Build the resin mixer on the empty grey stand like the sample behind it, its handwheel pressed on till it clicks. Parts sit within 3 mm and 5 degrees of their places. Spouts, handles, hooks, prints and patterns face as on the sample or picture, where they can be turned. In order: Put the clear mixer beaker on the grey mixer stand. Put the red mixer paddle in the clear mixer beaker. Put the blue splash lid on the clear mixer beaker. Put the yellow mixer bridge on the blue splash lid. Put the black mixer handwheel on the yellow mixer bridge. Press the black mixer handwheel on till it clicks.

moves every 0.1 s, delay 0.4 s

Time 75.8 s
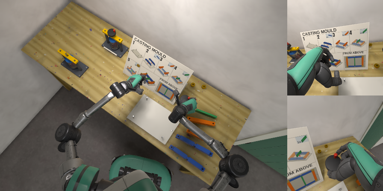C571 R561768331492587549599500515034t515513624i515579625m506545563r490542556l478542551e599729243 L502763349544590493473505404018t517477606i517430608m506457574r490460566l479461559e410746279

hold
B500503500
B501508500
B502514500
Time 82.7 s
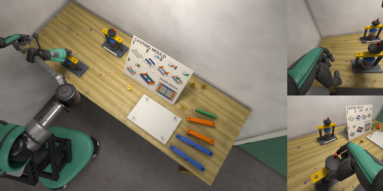C571 R380771410496587549600501506033t516514624i515579625m506545563r490543556l478542551e412724322 L328763415544590493474505403018t517477606i517430608m506457574r490460566l479461559e237747344

R500505500
Rt500515498
R500501500
hold
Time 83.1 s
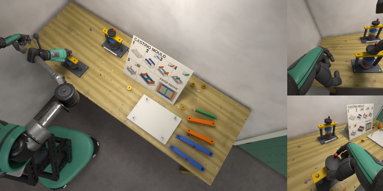C571 R380774410496587549600501506033t516514624i515579625m506545563r490543556l478542551e412725322 L328763415544590493474505403018t517477606i517430608m506457574r490460566l479461559e237747344

hold
Rt500508499i501492499 L500499500
R500500500t499500500i500500501
Rt500499500i500501500
Rt500499500i500501500
Rt500498500i500502500
R500499500t500497500i500503500
R501494498t500492500i500508500m500499504r500498503l500498503
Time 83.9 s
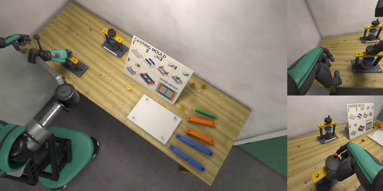C571 R380775411496587549600501506036t516512624i515581626m506545563r490543556l478542551e412725322 L328762415544590493474505403018t517477606i517430608m506457574r490460566l479461559e237747344

R501488495m500498507r500497504 L501499500
R501480492t499496500m500498507r500498506l501498506 L506499499
R503476490500499500500m500500506r500500504l501500504 L514500499501501499500
R511480490502497500500m500501504r500500503l501500502 L526500498503502499500
R522488491504494500500m500501503r500500502l500500502 L537499498504503498500
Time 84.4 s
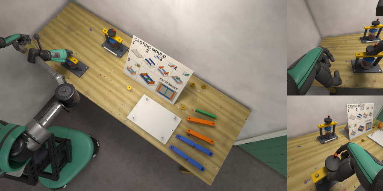C571 R380773410496587549600501506046t516505624i515588626m506543567r490541559l478540553e413724322 L328762415544590493474505403018t517477606i517430608m506457574r490460566l479461559e237747344

R536496492506491501500r500500502 L548497497505504497500
R546501492508488502500r500500502l500500502 L555498497506504497500
R548505492508487502500r500500502 L558498496507504496500
R543504493507488502500 L556497497507505496500e539505504
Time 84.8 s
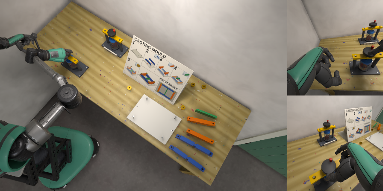C571 R384765406494586551599501510047t515504624i515589626m506543573r490540563l479540557e420721317 L337762415545589495472508404018t517477606i517430608m506457574r490460566l479461559e243748346

R531503495505491501500l500499501 L550498497507505495500
R520502497504495501500 L543498498506504496500
R509501499 L531499498505503496500
R503500500501499500500 L520499499
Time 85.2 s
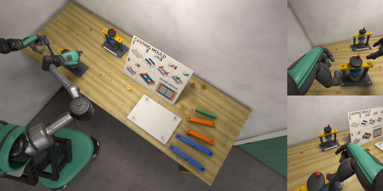C571 R401766403483580558596501527047t515504624i515589626m506543574r490540566l478540559e435721300 L359762414549587499467517407018t517477606i517430608m506457574r490460566l479461559e258749349

Rl501500500 L509501499
R500500500500500500500 L503500500501500499500
R500499500 L500499500
hold
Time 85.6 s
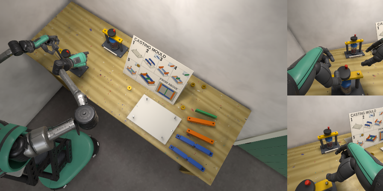C571 R406767403479578560595501532047t515504624i515589626m506543574r490540566l478539560e438721295 L374762413553585502463525410018t517477606i517430608m506457574r490460566l479461559e267749349

hold
hold
Li500499500
Lt513493503i500492503m500500506r500500501
Lt536475501i500469509m498489531r499500517l500501506
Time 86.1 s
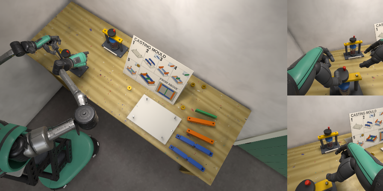C571 R407766403479578560595501531047t515504624i515589626m506543574r490540566l479539560e438721295 L374761413554584503463526411018t517477606i517430608m506457574r490460566l479461559e268749349

Lt547456489i502443499m497447550r496473548l496493530
Lt535444474i509442486m498403528r493421545l487459544
Lt506443466i508465485m500405493r494403514l479425522
Lt490460474i507484489m501444476r496426483l485427494
Lt489481488i503496497m501489492r500477488l495462486
Lt495499501i498510509m500507506r500497497l500492494
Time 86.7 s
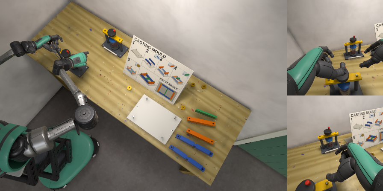C571 R407766403479578560595501531047t515504624i515589626m506543574r490540566l479539560e438721295 L374761413554584503463526411026t561445604i518383614m503426622r488449604l480458581e268749349

Lt497515512i491539525m499547520r501525514l501507505
Lt489529515i490569526m500588500r504568510l507540513
Lt477540508i495575514m502587466r506591475l515571493
Lt469542496i500554500m503553453r505566450l516565466
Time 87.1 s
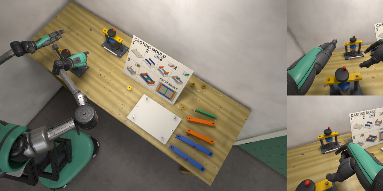C571 R407766403479578560595501531047t515504624i515589626m506543574r490540566l479539560e438721295 L374761413554584503463526411025t559398574i525361602m504355610r483363605l459383591e268749349

Lt476531492r503526457l505535461
Lt486517496i501507498
Lt494504497i500499500m500501494r501501493l503500491
L500501500t496500498r500500496l501500495
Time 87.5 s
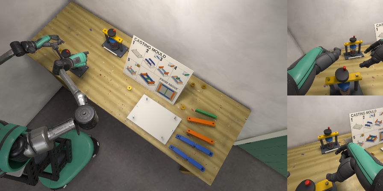C571 R407766403479578560595501531047t515504624i515589626m506543574r490540566l479539560e438721295 L374761413554584503463526411000t541431588i516435628m505449597r488450600l473443596e268749349

L502505500m500500497
L503509499t499500498
L505513499t499500498
L505515499i500498501
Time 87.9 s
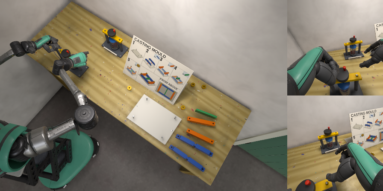C571 R407766403479578560595501531047t515504624i515589626m506543574r490540566l479539560e438721295 L374761413554584503463526411000t523456582i517452624m506457575r490460567l478462561e268749349

L504516500t499499499i500498501
L502517500
L501515500
L500514499
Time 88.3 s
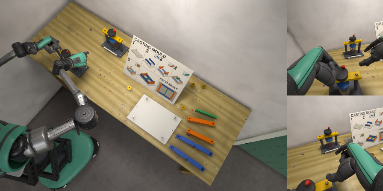C571 R407766403479578560595501531047t515504624i515589626m506543574r490540566l479539560e438721295 L376766413554584503463526411000t521457581i518454624m506457575r490460567l478462560e269751348

L499511500
L499512500
L499516500499500501500
L500520500
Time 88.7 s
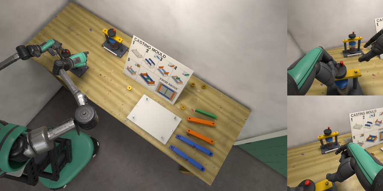C571 R407766403479578560595501531047t515504624i515589626m506543574r490540566l479539560e438721295 L376772413554584503463526411000t521456580i518452625m506457575r490460567l478462560e269752347

L500524501i499501499
L500526501i499502499
L499526501i499503499
hold
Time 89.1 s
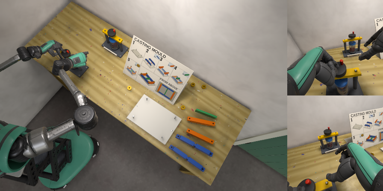C571 R406766402480577560595501531047t515504624i515589626m506543574r490540566l479539560e438721295 L376773413555583504464528411000t521456580i518451625m506457575r490460567l478462560e269753347

hold
Li500505498
hold
L499523501i500505498
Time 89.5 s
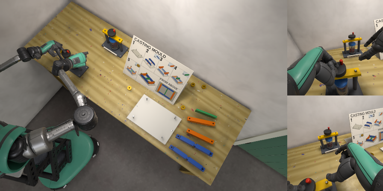C571 R406766402480577560595501531047t515504624i515589626m506543574r490540566l479539560e438721295 L376773413556583504464529412000t521456580i517449625m506457575r490460567l478462560e269753346

L500517501
L500504501i500505498e503500500
L500487501
L498471501497500501500
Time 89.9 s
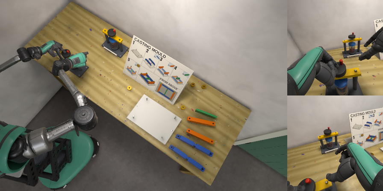C571 R406766402480577560595501531047t515504624i515589626m506543574r490540566l479539560e438721295 L376773413556583504464529412000t521456580i517451625m506457575r490460567l478462560e269753347

L494458503497501499500i500501500
L485463506495502496500i500499501
L477471511491503493500i499497501
L471479515488503491500
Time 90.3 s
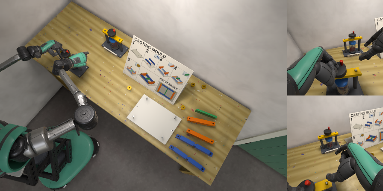C571 R407767403479578560595501531047t515504624i515589626m506543574r490540566l479539560e438721295 L376770413554584502463526411000t521456580i518455623m506457575r490460567l478462560e269751348

L470482518488504490500e486496501
L474485515490503491500
L481489510492502493500
L489493505495501496500
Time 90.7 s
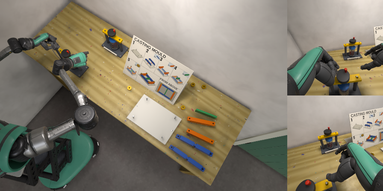C571 R406766403479577560595501531047t515504624i515589626m506543574r490540566l479539560e438721295 L369755416561579491462519409000t521456580i518454624m506457575r490460567l478462560e264746351

hold
hold
hold
hold
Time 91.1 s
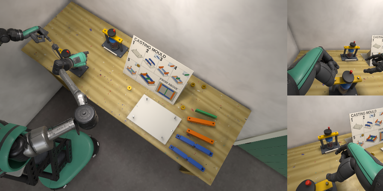C571 R406766403479578560595501531047t515504624i515589626m506543574r490540566l479539560e438721295 L361751421568571481461513409000t521456580i518454624m506457575r490460567l478462560e261745351

hold
Lt500499507i499490503m500500504
Lt498507527i497471505m499498520r500501513l500501505
Lt496530542i500455503m498478541r499492537l500499527
Lt495553533i502456498m498445543r497456553l497475546
Lt497547515i503471496m499448527r498439540l493445539
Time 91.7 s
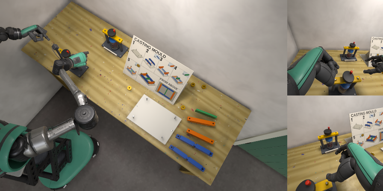C571 R407766403479578560595501531047t515504624i515589626m506543574r490540566l479539560e438721295 L360750421568571480461512409000t521456580i517454624m506457575r490460567l478462560e261745351

Li502483496m500465508r499450515l494438513
Lt499511498i503490497m500483500r500474500l498463497
Lr500487498l501485495
hold
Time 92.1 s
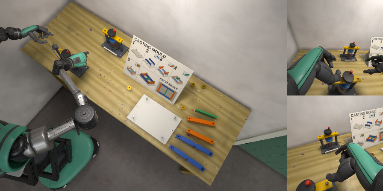C571 R407766403479578560595501531047t515504624i515589626m506543574r490540566l479539560e438721295 L361750421568571480461512409065t516494625i517407627m504421623r488436617l475450601e261745351

Ll500496498
hold
hold
hold
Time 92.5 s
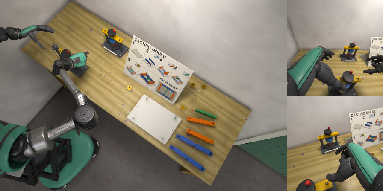C571 R407766403479578560595501531047t515504624i515589626m506543574r490540566l479539560e438721295 L361750421568571480461512409096t515512623i521395624m504394625r488394622l472398604e261745351

hold
hold
hold
hold
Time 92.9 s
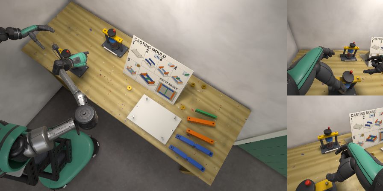C571 R407766403479578560595501531047t515504624i515589626m506543574r490540566l479539560e438721295 L361750421568571480461512409096t515512623i521395624m504394625r488393622l472396602e261745351

hold
hold
hold
hold
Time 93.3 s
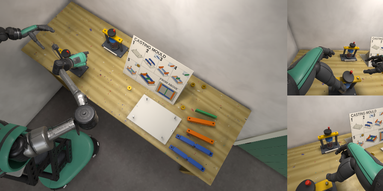C571 R407766403479578560595501531047t515504624i515589626m506543574r490540566l479539560e438721295 L360750421568571480461512409096t515512623i521395624m504394625r488393622l472396602e261745351

done
